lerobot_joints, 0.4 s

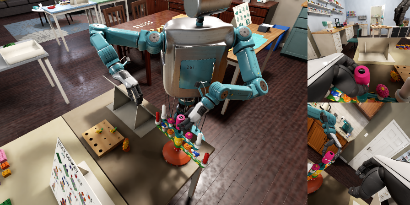R joints 59 106 -49 126 116 -39 -19, 398 -354 1144, 22 15 -96, 79 56 26, 38, tips 15 20 125, 21 73 125, 4 73 125. L joints 57 9 -63 99 45 -60 62, 436 -149 1016, -26 -57 -78, -90 43 -1, 35, tips 15 -20 124, 21 -70 125, 4 -70 125. Torso joints 352. Base. Camera 959 -301 1628, -74 4 -67, 8 100 -3
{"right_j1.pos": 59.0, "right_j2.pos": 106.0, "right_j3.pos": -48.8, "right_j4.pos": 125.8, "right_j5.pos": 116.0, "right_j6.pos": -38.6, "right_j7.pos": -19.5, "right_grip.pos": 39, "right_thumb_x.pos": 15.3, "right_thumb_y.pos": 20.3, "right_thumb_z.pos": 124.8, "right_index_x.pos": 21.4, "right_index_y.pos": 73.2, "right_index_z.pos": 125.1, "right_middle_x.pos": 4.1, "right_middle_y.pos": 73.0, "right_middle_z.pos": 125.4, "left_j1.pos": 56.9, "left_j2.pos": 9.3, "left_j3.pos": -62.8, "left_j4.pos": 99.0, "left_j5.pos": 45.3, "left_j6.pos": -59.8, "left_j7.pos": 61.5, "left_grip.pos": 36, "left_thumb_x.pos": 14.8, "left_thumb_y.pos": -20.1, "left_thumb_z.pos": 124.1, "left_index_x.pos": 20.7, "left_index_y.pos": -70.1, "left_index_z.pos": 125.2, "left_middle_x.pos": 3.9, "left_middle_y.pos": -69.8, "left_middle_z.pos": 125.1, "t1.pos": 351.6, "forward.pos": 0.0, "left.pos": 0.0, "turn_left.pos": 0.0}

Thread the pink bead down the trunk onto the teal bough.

{"right_j1.pos": 59.0, "right_j2.pos": 106.0, "right_j3.pos": -48.8, "right_j4.pos": 125.8, "right_j5.pos": 116.0, "right_j6.pos": -38.5, "right_j7.pos": -19.5, "right_grip.pos": 39, "right_thumb_x.pos": 15.0, "right_thumb_y.pos": 20.2, "right_thumb_z.pos": 124.8, "right_index_x.pos": 21.3, "right_index_y.pos": 73.3, "right_index_z.pos": 125.1, "right_middle_x.pos": 4.1, "right_middle_y.pos": 73.1, "right_middle_z.pos": 125.3, "left_j1.pos": 52.9, "left_j2.pos": 9.6, "left_j3.pos": -64.6, "left_j4.pos": 95.8, "left_j5.pos": 42.9, "left_j6.pos": -54.7, "left_j7.pos": 58.9, "left_grip.pos": 21, "left_thumb_x.pos": 17.1, "left_thumb_y.pos": -47.0, "left_thumb_z.pos": 116.2, "left_index_x.pos": 20.2, "left_index_y.pos": -52.5, "left_index_z.pos": 120.2, "left_middle_x.pos": 4.3, "left_middle_y.pos": -60.4, "left_middle_z.pos": 122.1, "t1.pos": 351.7, "forward.pos": 0.0, "left.pos": 0.1, "turn_left.pos": 0.0}
